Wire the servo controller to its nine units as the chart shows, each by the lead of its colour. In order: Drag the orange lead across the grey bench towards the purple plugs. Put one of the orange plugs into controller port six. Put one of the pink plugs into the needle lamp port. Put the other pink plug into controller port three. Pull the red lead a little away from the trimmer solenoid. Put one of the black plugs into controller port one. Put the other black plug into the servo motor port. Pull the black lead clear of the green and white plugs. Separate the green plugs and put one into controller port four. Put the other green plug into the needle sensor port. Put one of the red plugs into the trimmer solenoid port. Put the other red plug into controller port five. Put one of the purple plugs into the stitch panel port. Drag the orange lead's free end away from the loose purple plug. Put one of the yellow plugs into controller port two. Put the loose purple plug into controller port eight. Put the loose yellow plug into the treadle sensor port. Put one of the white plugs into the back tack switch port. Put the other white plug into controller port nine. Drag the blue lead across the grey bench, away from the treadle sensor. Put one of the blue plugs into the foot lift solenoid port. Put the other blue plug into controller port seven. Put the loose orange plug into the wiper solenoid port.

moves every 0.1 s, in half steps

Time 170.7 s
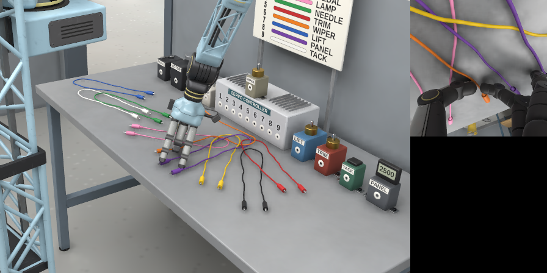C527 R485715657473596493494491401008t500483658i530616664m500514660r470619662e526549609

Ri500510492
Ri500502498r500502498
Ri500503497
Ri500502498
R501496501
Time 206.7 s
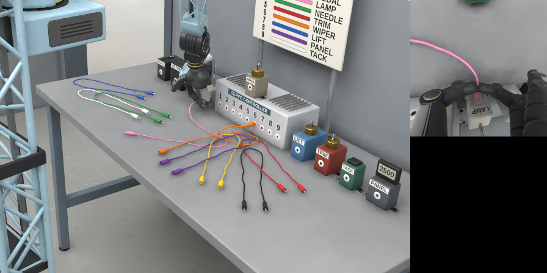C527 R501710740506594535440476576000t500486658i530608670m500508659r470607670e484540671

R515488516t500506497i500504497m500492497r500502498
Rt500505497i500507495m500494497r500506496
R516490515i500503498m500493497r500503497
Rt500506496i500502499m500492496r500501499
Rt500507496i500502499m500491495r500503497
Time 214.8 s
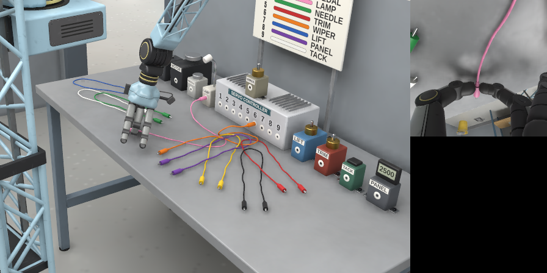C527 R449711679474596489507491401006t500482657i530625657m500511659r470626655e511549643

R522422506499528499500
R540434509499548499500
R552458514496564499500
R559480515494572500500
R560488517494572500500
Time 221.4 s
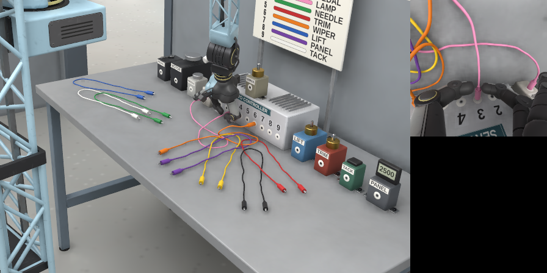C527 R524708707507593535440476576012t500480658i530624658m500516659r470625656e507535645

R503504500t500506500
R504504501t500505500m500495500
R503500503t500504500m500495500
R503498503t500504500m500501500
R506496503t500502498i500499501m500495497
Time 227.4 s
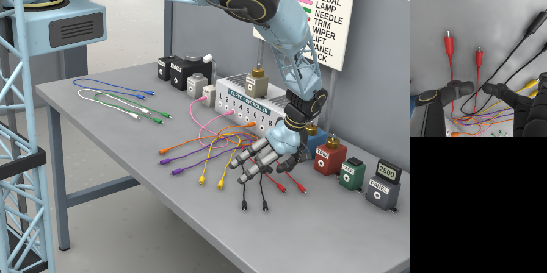C527 R558710615481596520410491457015t500479658i530624657m500518659r470625657e525559535

R497550500t500500501i500501499m500501501r500500499
R500532500
R500516500r500503497
Rr500503497
Rt500499501r500503497
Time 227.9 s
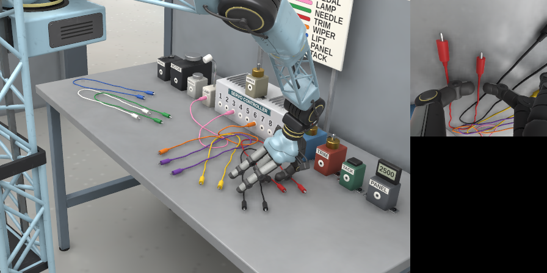C527 R558715615481596520410491457015t500480657i530625657m500518660r470620661e525565537

Rr500503497
Rt500500501m500498500r500505496
R499504499t500504501m500495500
hold
Rm500495500
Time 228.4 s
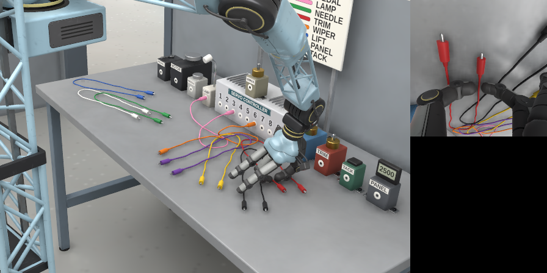C527 R558716615481596520410492457007t500484657i530625657m500514660r470623659e526565537

R497502500t500503501m500495500
Rm500495500
Rt500503501m500495500
R497500500t500503501m500495500
Rt500503501m500495500
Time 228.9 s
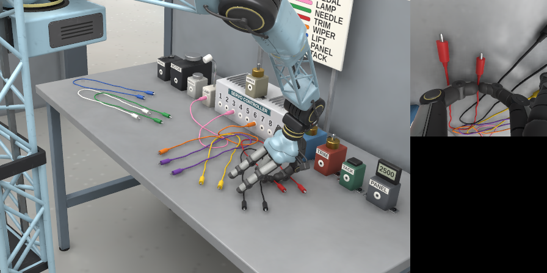C527 R558716615481596520410491457000t500487657i530625657m500509661r470623659e526565537

Rt500504501m500494500
R499502501m500494499
Rt500501499i500499501m500496497
R499498501500498500500t500503497i500496504m500492495r500499501
R499490501500492500500t500505496i500493506m500489493r500495504
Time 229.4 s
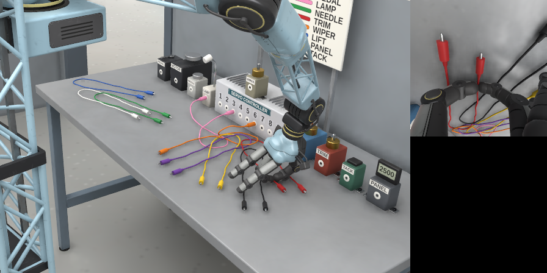C527 R558715614481596520411491456000t500487658i530623658m500508661r470622659e526564537

R499482501501486501500i500493506r500491507
R500484500501480501500t500504498i500492506m500492496r500491507
R499492499500474500500t500503499i500492506m500494497r500492506
R499496501500472500500i500492506r500493505
R495496503499474501500t500504498i500492505m500493496e489536479
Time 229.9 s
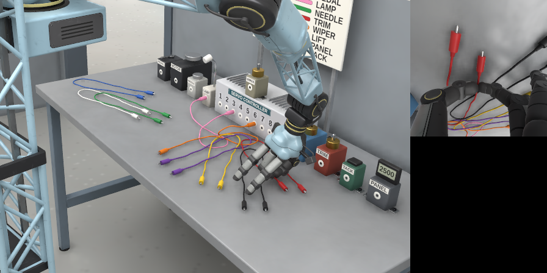C527 R558712615477596516422491438000t500487658i530611668m500508662r470610668e526564537

R492496503500476503500i500493505m500491495r500496502e473586449
R489502503500480503500t500505497i500493504m500491494r500496503e458616436
R494502503500486500500i500493504m500490494r500495503e452624443
R504500498t500506497i500495503r500494503e446616449
R508498491i500495503r500499501e461578468
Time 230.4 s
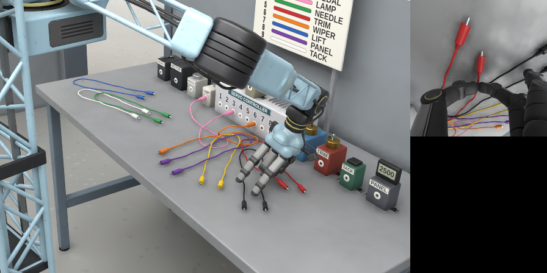C527 R557712615475596513430491429000t500487658i530602673m500508662r470603673e516590524

R504500493499500499500i500496502r500498501e482534487
Rt500505497i500497501m500491494r500497501
Rt500503498m500493496r500502498
Ri500501499m500494496r500510494
Ri500505497r500515491
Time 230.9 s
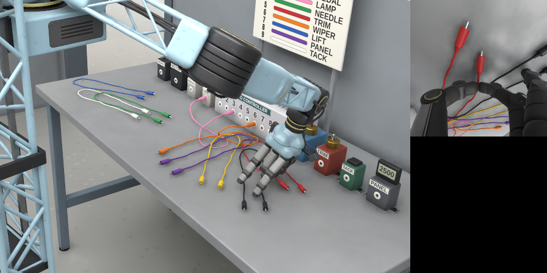C527 R557712614475596512431491429000t500487658i530599675m500508662r470603673e513595522

Ri500506497r500513491
Ri500506497r500508494
Ri500505497
Rr500498501
hold
Rr500496503
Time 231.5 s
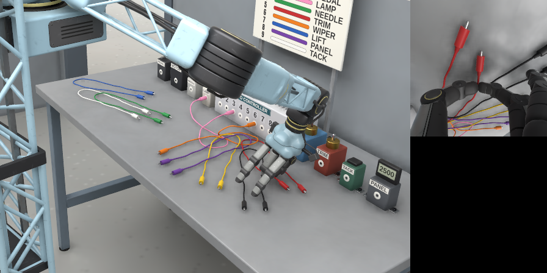C527 R557712614475596512431491429000t500487658i530606670m500508662r470610668e513595522

Rr500496502
hold
Rr500499500
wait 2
R500490500500502500500
R496480499500508500500
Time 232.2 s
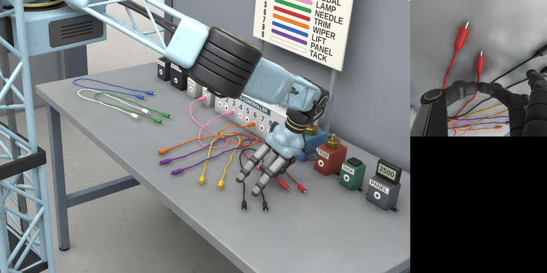C527 R557711614475596512430491429000t500487658i530607670m500508662r470608669e513594522

R484478497497524503500
R471484493496544507500r500500501e484498467
R464490492495556509500m500493496r500498501e475506459
R461496492496560510500t500504498i500497502m500492496r500496503e471510455
R459504492496560510500i500494503m500492495r500495503e468512455
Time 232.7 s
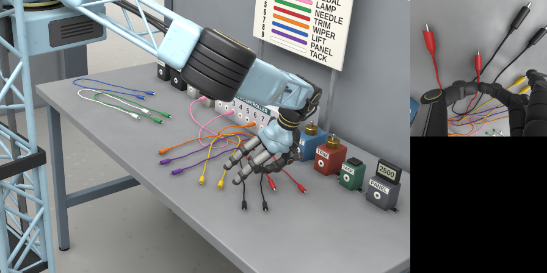C527 R551707613476595519409485461000t500487658i530606670m500508662r470606671e509593513

R460512494498560509500t500505497i500492504m500491494r500493504e465518455
R464522495499550507500i500492504m500490494r500495503e465520461
R471530496502538504500t500506497i500494503r500495502e472524475
R482528500501524501500r500496502e479520484
R489518501500514500500i500497501e487514491
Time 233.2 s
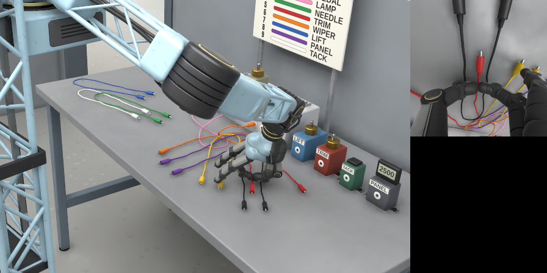C527 R543713612480594527402479500000t500488658i530597675m500508662r470599675e501598504

R492508500i500498501r500496501
R497504500t500505497i500498501m500491494r500497501
Rt500503498i500501500m500493496r500499500
Ri500505498m500494496r500505498
Ri500508496r500508496
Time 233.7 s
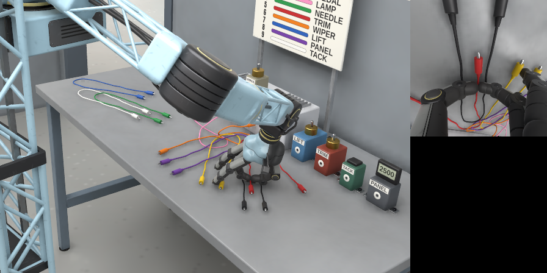C527 R542714612481594528402479503000t500487658i530597675m500508662r470596676e501599504

Ri500508496r500509496
Ri500507496r500507496
Rt500502499i500506497m500496497r500506497
Rt500497499i500511493m500503498r500511493
Rt500491500i500517488m500511499r500516489
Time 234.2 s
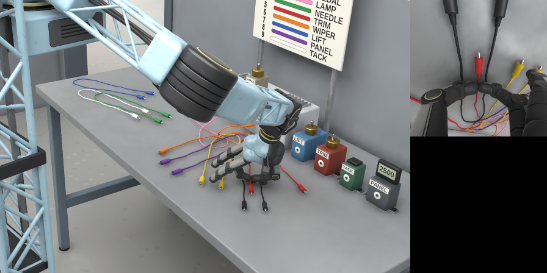C527 R542714612481594528402479502000t500487658i530608669m500508661r470608670e501599504

Rt500489500i500515488m500513499r500515489
Rt500489500i500512491r500511491
Rt500491500m500506500
R500500500t500493500
Rr500503497
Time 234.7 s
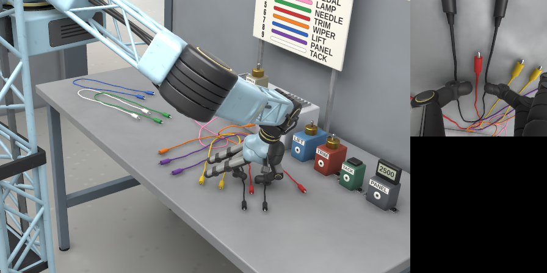C527 R542714612481594528402480502023t500475657i530625657m500521660r470622660e501599504

hold
Rt500498501r500504496
hold
R500502500t500499502r500504496
R501494499500502500500t500500502r500503497
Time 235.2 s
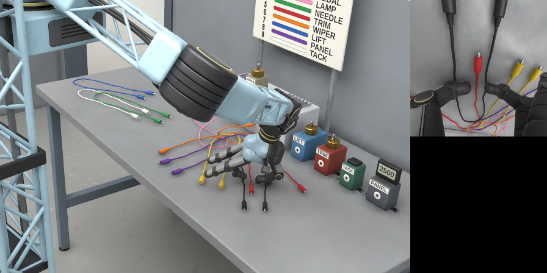C527 R542714612481594528402480502025t500473657i530625657m500521660r470622660e501599504

R500478497500506500500t500501502
R501468493500522500500e487486475
R504466487499544499500t500503500e472490459
R503472484500560497500t500502499r500503497e453512450
R503480481500566497500t500502499e445522451
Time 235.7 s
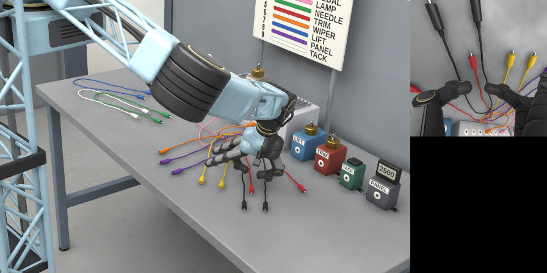C527 R543707609491595531407481530023t500475659i530625657m500521660r470621660e495597496

R503486481500566497500e448524459
R505488483498560496500r500503497e459518468
R505490483497558497500
R503490484497556497500
R506492484497556497500r500503497e492490488
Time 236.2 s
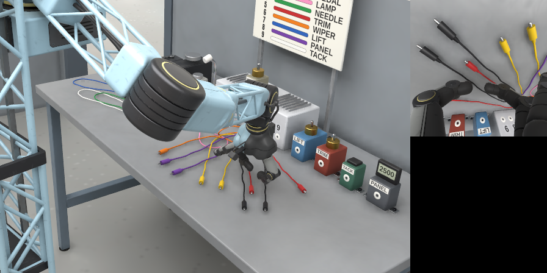C527 R544704605510595530436483575022t500476658i530625657m500521660r470619662e485602488

R505492486497556497500e500486492
R506492484497556497500r500503497e494500495
R502492483496558499500r500507494e499500499
R503490481496560499500e506498505
R505492483496560499500e516490509
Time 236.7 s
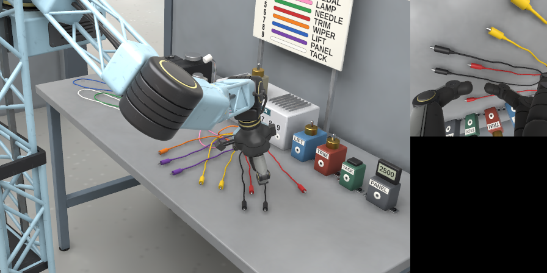C527 R546701600524595518483486597022t500476658i530625657m500521660r470621660e485600487

R505494483496562499500e512506514
R506490481494564500500e521498519
R505490483494564500500e521502522
R506492481494566500500e528496525
R505494480496570502500e528498528
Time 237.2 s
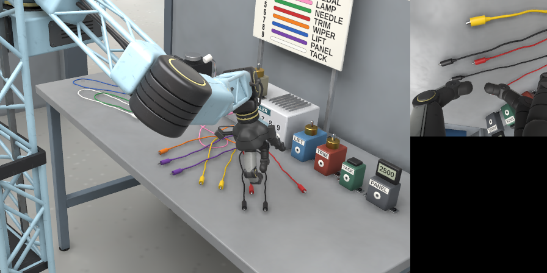C527 R548699595529596499540489591022t500476658i530625657m500521660r470625657e489600491

R507490480496572502500
R507490480495574503500e530498532
R505492480495576503500e532498534
R506492478495576503500e536482529
R505496480496576504500e525496526
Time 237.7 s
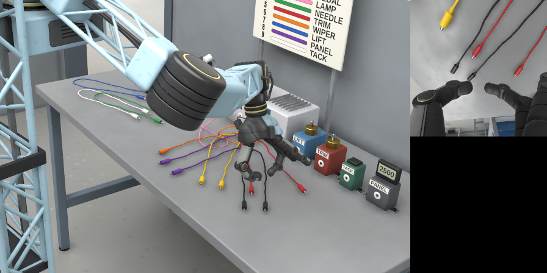C527 R549697588519596480589492546022t500476658i530625657m500521660r470625657e496600499

R507496477499574504500e520496523
R505502480499570504500e517494518
R506508481499562504500e509504514
R504518487499546504500e505512512
R503524494499526501500e512492511
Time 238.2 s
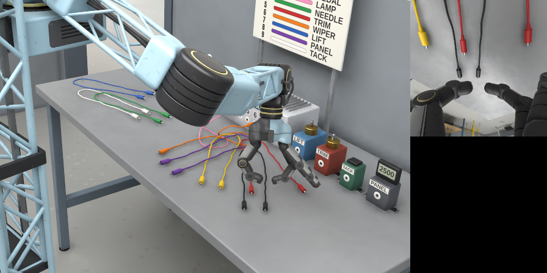C527 R550699583500596474599497489022t500476658i530625657m500521660r470625657e499600503

R500522497e516480509
R500512500e510484504
hold
hold
hold
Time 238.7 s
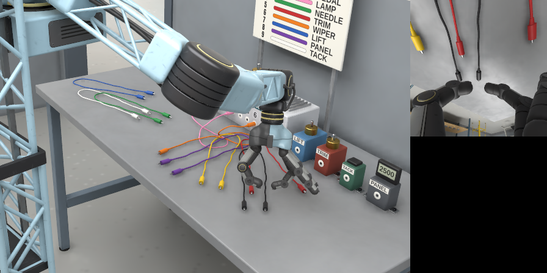C527 R550702583499596473599496485022t500476658i530625657m500521660r470625657e501598504

Re506490503
Re517464505
Re529444510
Re532436512
R501498499e529436513
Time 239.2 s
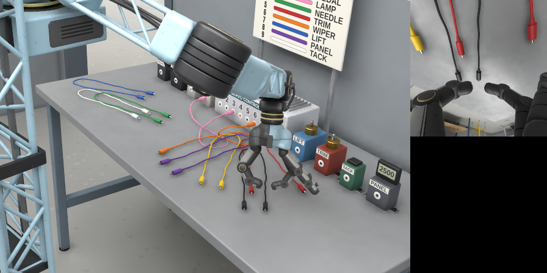C527 R550702583500596473599496485022t500476658i530625657m500521660r470625657e507588506

Re529436518
Re528436520
Re528438525
Re527436527
R501498501e527436533
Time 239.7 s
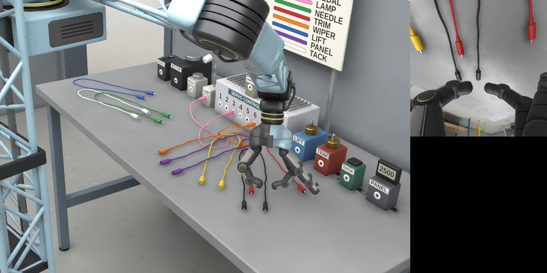C527 R550702583499596473599496485022t500476658i530625657m500521660r470625657e514572513

Re524440533
R501498499500502500500e522444533
R501498499e522446538
Re522444541
hold
